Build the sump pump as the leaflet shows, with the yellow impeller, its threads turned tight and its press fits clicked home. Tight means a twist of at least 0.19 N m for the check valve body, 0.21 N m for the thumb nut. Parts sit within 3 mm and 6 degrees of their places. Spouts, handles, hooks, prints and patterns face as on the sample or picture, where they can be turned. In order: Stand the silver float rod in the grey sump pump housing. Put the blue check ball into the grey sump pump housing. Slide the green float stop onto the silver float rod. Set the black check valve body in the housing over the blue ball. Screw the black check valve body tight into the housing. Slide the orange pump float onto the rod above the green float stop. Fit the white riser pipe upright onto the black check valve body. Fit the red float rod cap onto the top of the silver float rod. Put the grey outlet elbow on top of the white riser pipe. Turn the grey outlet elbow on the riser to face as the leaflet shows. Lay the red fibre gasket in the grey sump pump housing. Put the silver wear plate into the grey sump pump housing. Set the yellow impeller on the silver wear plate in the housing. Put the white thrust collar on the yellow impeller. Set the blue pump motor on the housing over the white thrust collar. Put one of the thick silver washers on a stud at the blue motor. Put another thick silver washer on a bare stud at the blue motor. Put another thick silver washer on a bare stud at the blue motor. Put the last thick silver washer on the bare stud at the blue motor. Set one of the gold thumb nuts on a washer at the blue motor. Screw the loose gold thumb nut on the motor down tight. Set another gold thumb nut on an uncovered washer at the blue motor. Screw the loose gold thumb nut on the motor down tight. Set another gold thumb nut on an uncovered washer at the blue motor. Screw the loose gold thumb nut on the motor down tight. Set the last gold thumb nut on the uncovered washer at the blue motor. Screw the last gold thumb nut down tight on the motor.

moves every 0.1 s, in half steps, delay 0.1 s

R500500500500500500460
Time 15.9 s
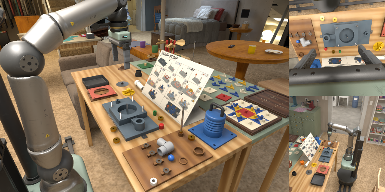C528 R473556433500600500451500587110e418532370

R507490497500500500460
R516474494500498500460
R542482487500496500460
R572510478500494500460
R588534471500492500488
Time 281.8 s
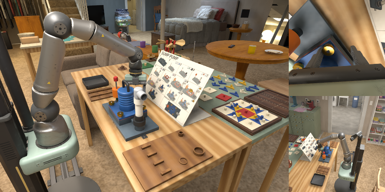C528 R485616471500599484600500500071e416518436

hold
R505498520
R511498532
R521498531
R533498519
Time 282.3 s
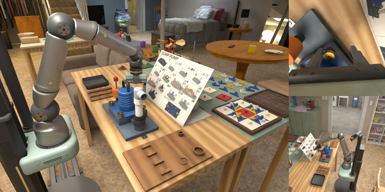C528 R485616475499599484600501499072e419519437

R542500505
R538500491
R527500479
R517500468
R507500460
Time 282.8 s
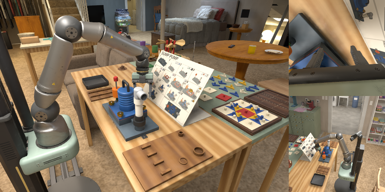C528 R494616475500599485600500499070e425522438

R499500460
R501500466
R501500472
R485500478
R462500483
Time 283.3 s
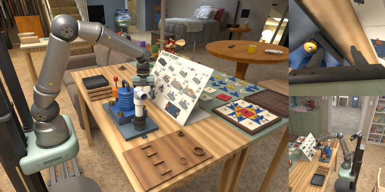C528 R494616466500599485600500499070e423521435

R452498497
R454498515
R467500533e488496502
R481500543500494500500
R487500528500470500500
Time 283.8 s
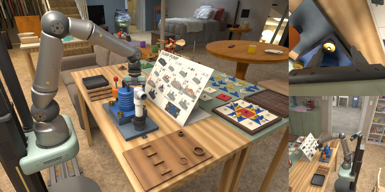C528 R484616469500599485600500500070e415517435

R484500512500444500500
R484500500500434500500
R486500502500438500500
R492498500500462500500
hold
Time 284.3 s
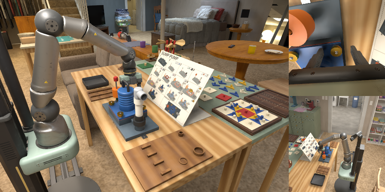C528 R480616472508599487588500547070e409516435

R500500500
hold
R502500500500504500500
R510500500500528500500
R520500501500556500500
R526502499500568502500
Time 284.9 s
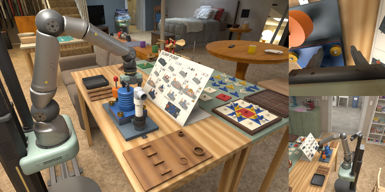C528 R481616472506599486593500536070e410516435

R526502503500564500500
R521500521500538500500
R515500534500512500500
R507500530e514506502
R494500510
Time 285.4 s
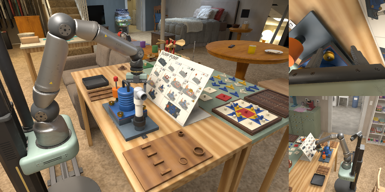C528 R486616477499599484600501499070e419519438

R481498481
R485498466500492498500
R487500470500468500500
R484500490500442500500
R484500500500434500500
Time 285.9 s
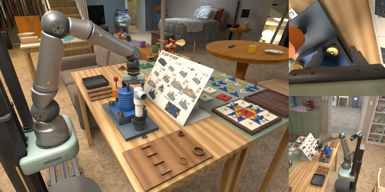C528 R482616471502599485599500516070e414517436

R486500502500440500500
R492500500500464500500
hold
R500500502500498500500
hold
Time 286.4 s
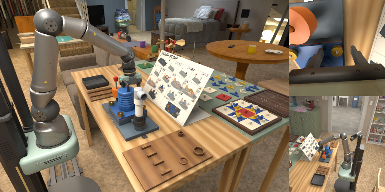C528 R480616472508599487587500549070e409516434

R500498500500500500460
R500498500500500500460
R500500500500500500460
R500500500500500500466
hold
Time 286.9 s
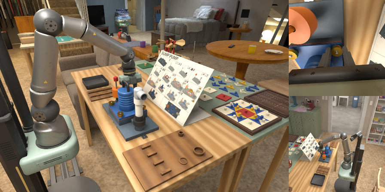C528 R480616472508599487587500550029e409516434

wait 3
R500500500500526500500
R500500500500552500500
R500500500500566500500
R500500500500574500500
R500500500500578500500
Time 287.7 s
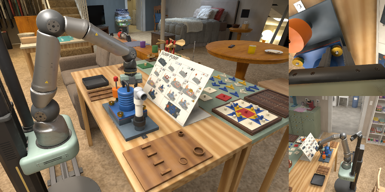C528 R480616472503599485598500519029e411516435

R500500500500576500500
R500500500500568500500
R500500500500556500500e514504496
R500500500500532500500
R502500500500510500500
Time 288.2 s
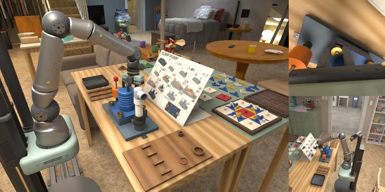C528 R480616472493599486589500455029e415518437

hold
hold
R500500500500516500500
R500500500500532500500
R502500500500536500500
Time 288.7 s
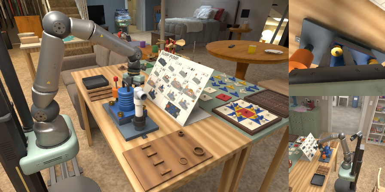C528 R480616472492599487584500446029e415518436

R502500500500532500500
R502500500500520500500
hold
hold
R502500500500500500510
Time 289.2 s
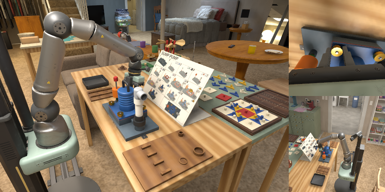C528 R480616472489599489570500429029e416518437

hold
hold
hold
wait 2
R498500500500476500500
R498500500500450500500
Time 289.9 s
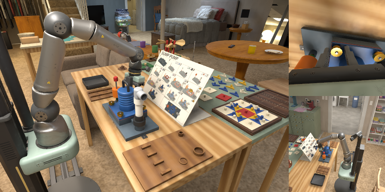C528 R480616472489599489570500429039e416518437

R500500500500436500500
R500500500500428500500
R500500500500424500500
R500500500500424500500
R500500500500424500500
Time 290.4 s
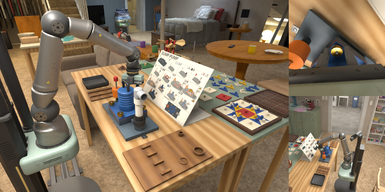C528 R480616472497599485598500482039e414517436

R500500500500426500500
R500500500500432500500
R500500500500444500500
R500500500500468500500
hold
